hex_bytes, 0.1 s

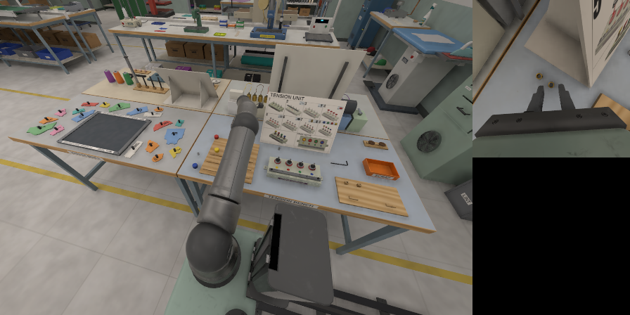R 117 692 831, 35 93 15, 40 0 -92, 29. Base. Camera 736, 0 77 64, 100 0 0

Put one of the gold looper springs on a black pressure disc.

7FE7FD86D800800800BC8800800800
